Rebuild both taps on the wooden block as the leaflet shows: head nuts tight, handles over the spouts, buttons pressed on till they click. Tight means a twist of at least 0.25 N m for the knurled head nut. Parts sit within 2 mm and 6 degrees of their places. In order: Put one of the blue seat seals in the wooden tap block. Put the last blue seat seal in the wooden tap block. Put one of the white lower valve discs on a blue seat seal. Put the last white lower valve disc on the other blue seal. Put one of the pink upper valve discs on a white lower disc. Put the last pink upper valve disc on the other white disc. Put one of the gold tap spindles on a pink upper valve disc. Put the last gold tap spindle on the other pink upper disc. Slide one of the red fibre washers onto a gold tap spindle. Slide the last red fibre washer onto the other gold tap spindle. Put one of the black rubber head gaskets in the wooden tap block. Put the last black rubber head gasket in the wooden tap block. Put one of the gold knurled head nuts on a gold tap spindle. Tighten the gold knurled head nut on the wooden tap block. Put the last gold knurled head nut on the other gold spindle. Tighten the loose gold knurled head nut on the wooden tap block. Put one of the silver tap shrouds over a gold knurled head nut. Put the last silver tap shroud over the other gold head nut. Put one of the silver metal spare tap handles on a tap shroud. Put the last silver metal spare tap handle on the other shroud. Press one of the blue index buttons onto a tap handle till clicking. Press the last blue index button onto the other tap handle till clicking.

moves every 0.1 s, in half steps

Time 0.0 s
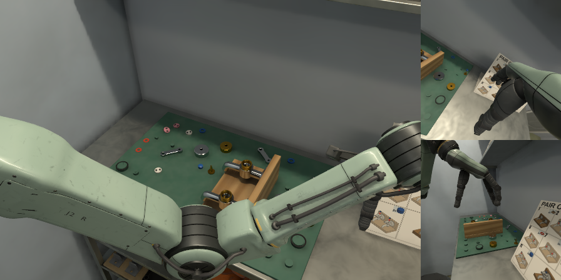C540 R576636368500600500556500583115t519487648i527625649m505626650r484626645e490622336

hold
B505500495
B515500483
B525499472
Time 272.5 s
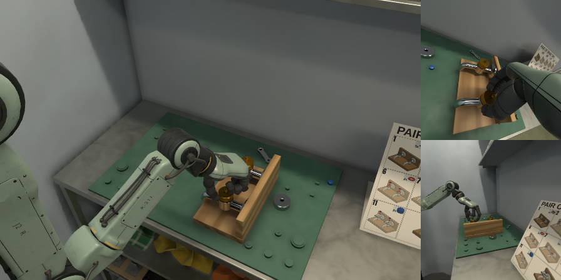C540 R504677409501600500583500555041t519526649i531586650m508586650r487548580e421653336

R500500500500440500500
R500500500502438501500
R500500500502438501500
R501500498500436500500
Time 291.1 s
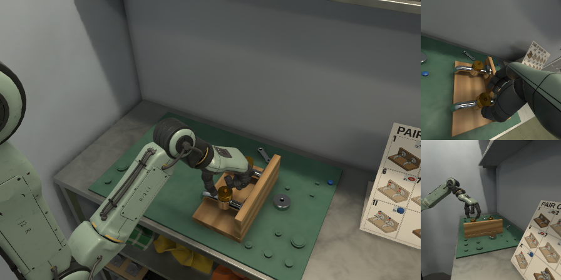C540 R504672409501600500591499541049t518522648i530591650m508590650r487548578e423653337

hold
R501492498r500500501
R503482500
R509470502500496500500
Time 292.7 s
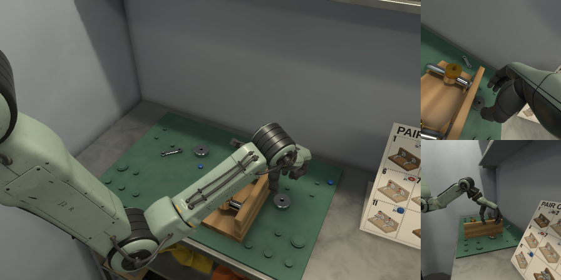C540 R542678416499600500560501580055t519519648i530594650m508594650r487548579e455647354

R514556502501490498500
R509542502
R504528501
R502516501
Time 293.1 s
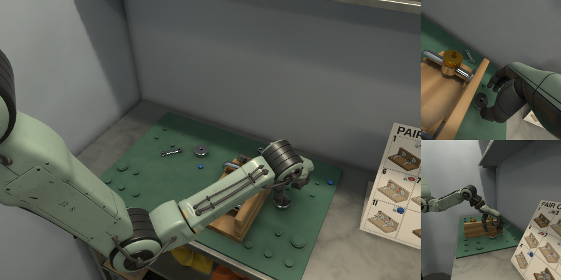C540 R545687416499600500556500583055t519519648i530594650m508594650r487548579e456647354

hold
hold
R496510502
R495522503500500497500
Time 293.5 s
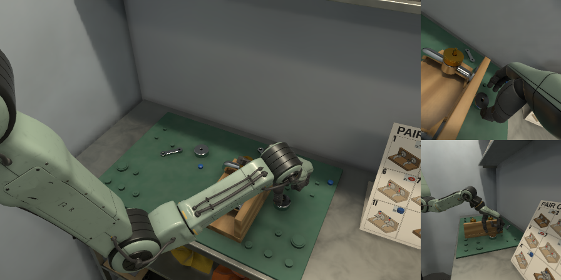C540 R545688417499600500556500583055t519519648i530594650m508594650r487548579e456647353

R495528503
R496530502
R497528500
R499520502
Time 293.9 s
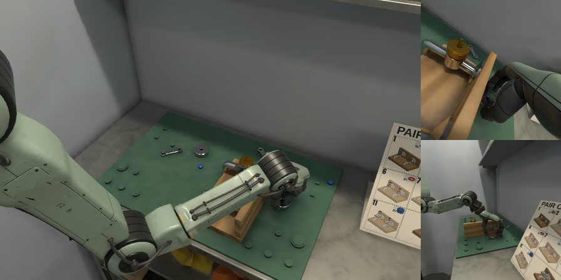C540 R544695417500600500556500583055t519519648i530594650m508593650r487548579e454648353

R499514502
R500508500
R500504500
hold
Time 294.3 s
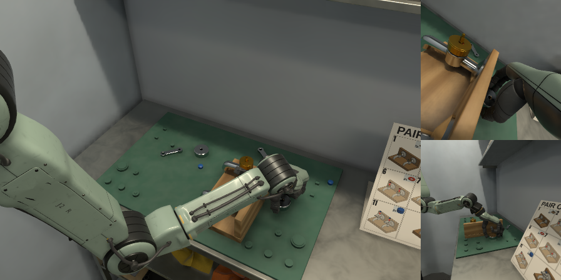C540 R544697417501600500556500583055t519519648i530594650m508594650r487548579e454648353

hold
Rt500502501i500499500m500498500
Rt500506501i500495500m500495500
Rm500495500
Rt500505500i500495500m500495500
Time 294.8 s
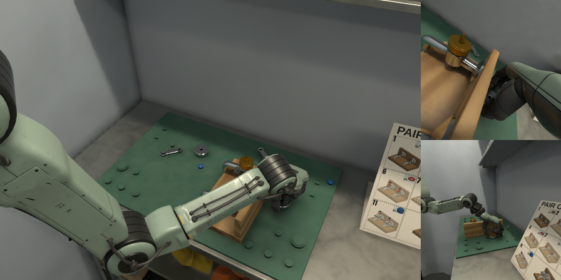C540 R544697417501600500556500583049t519523649i530591650m508590650r487548579e453648353

Rt500505500i500496500m500495500
Rt500500499i500496500m500499500
Rt500502499i500499500m500499499
Rt501507499i500499500m500497499r500500499
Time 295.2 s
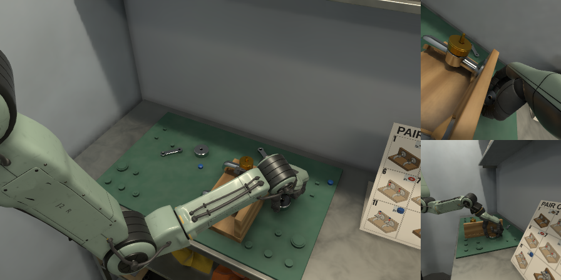C540 R544697417501600500556500583044t519524649i531587650m508587650r487548579e453648353

Rt501512498i500497499m500495498r500500496
R500494500t501512498i500496499m500494499
R500490500i499494499r500500496
R500486500r500500497
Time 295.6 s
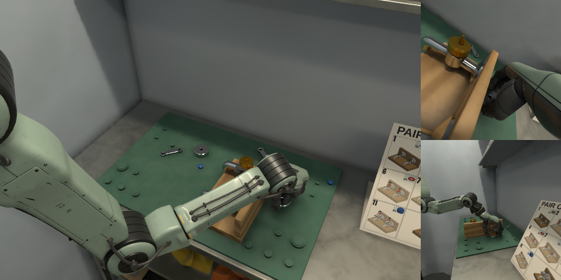C540 R544696417500600500556500583041t520526648i531587650m508587650r487548575e454648353

R500484500r500500497
R500488500r500501497
hold
Rr500501497
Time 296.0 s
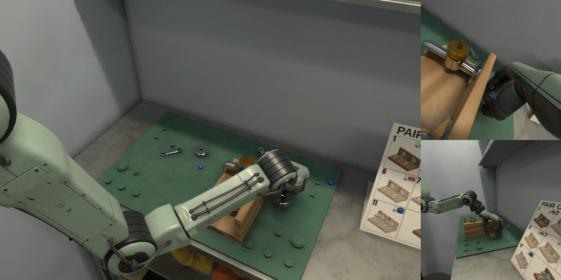C540 R544694417501600500556500583041t520526648i530587650m508586650r487549572e454648353

hold
Rt500511498r500501497
R500492500
R500480500
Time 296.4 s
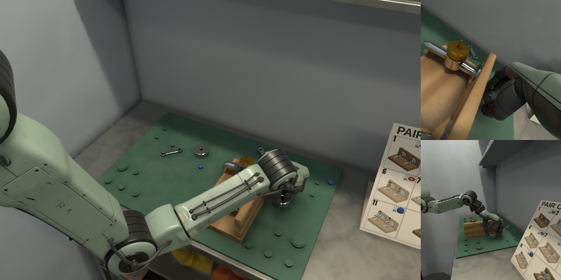C540 R544694417501600500556500583041t519526648i530587650m508587650r487550568e454648353

R500462500501500498500m500494498r499501499
R498448499504500495500
R496438499510500488500
R493436499517500480500
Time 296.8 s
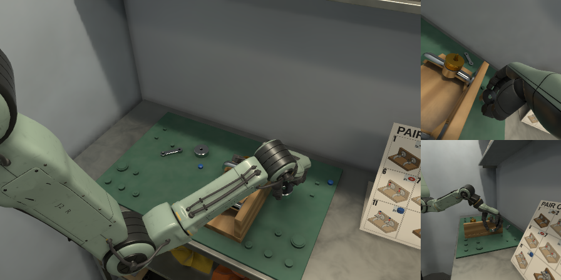C540 R544685417504600503556496583041t519526648i530587650m508586650r486551567e452649352

R490440499521500476500
R489446501522500474500
R485440506522500474500
R478434513518500479500
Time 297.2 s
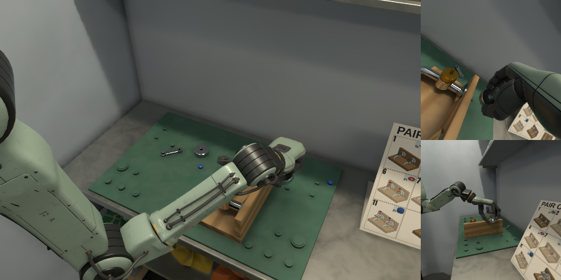C540 R542671418522596518553473580041t519526648i530587650m508586650r486551567e442651347

R470440527503498497500
R462456539487500518500
R462478541480500527500
R464498540477500527500
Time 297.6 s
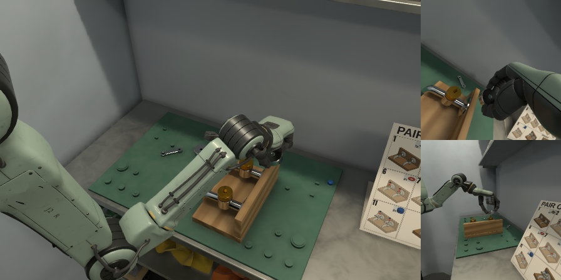C540 R534659425518597515554478581041t519526648i530587650m508586650r486551567e446650351

R461510540478500526500
R458516540482500524500
R459518539489500517500
R463520534494500508500
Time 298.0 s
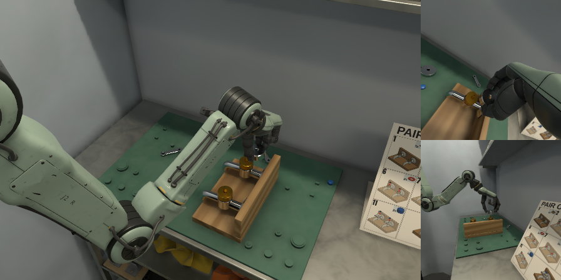C540 R525662433502600502556497583041t519526648i530587650m508586650r486551567e451648359

R469516524
R479510516
R489506509
R499506502
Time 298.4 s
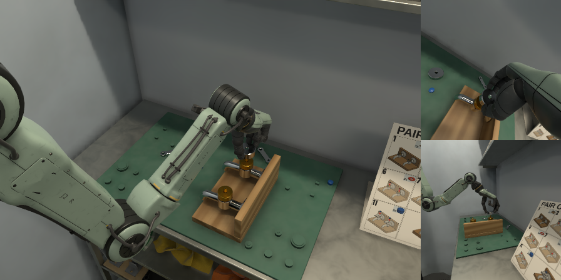C540 R519665438500600500556500583041t519526648i530587650m508586650r486551567e449648360

hold
R500502500
hold
hold
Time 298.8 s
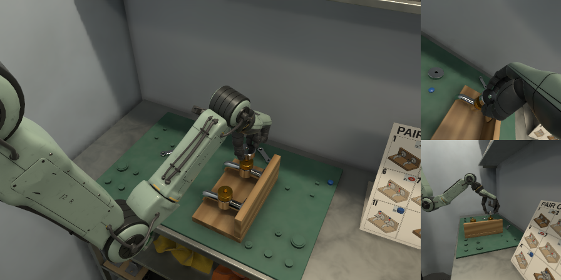C540 R519666438500600500556500583041t519526648i530587650m508586650r486551567e449648360

R500502497
R500508497
R498512499
R500516500
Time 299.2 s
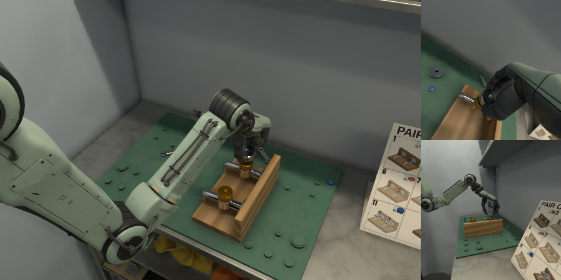C540 R519668437500600500556500583041t519526648i530587650m508586650r486551567e448648359

R500520500
R500522500
R500524500
R500522500
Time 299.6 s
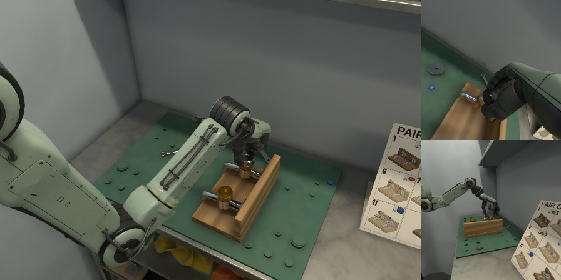C540 R519672437500600500556500583041t519526648i530587650m508586650r486551567e447649358

R498518499
R500514500
R500510500
R500506500t500508499i500496499m500496499
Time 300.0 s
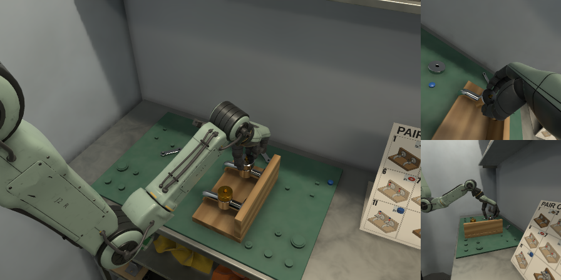C540 R519676437500600500556500583041t519526648i530587650m508586650r486551567e446649357

R500504500t500503500i500499500m500499500
Rt500499500i500501500m500501500
hold
Ri500501500m500501500
Rt500499500i500501500m500501500
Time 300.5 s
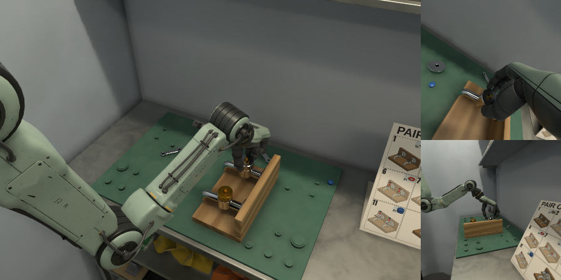C540 R519676437500600500556500583045t519524649i531588650m508588650r486551567e445649357

Rt500497500i500503500m500503500
R500494500t500495500i500504500m500505500r500499504
R500488500m500504500r500499506
R500484500r501499506
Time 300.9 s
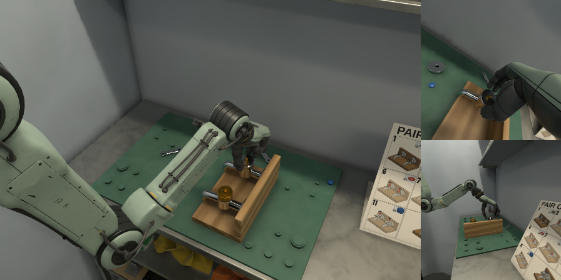C540 R519675437500600500556500583053t519520649i531592650m508593650r486550571e446649357

R500484500r501499506
R500490500r500499506
Rr500499505
hold
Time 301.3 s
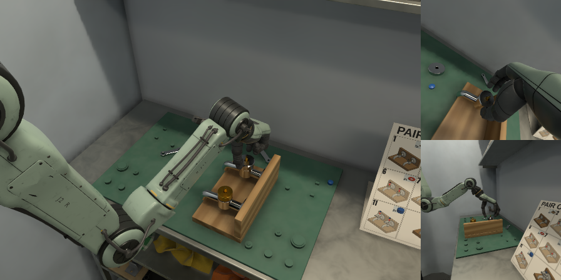C540 R519673437500600500556500583054t519519649i531593650m508593650r486549578e446649357

hold
R496494505
R489488509
R479492522
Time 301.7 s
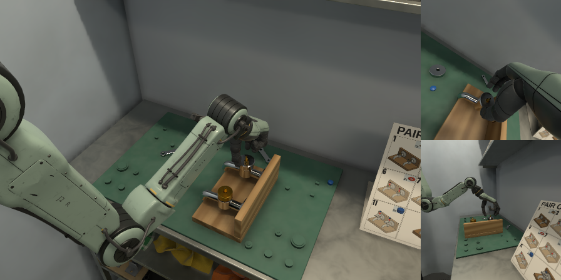C540 R518672438500600500556500583054t519519649i531593650m508593650r487549579e446649358

R469502534t500499500i500501500m500501500
R457510545499500502500
R448516553
R445522559
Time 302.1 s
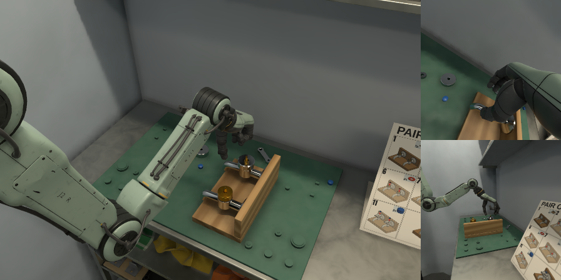C540 R508674449500600499556501583056t519519649i531593650m508594650r487549579e444649361

R444528560
R442530559
R444530557
R448532553
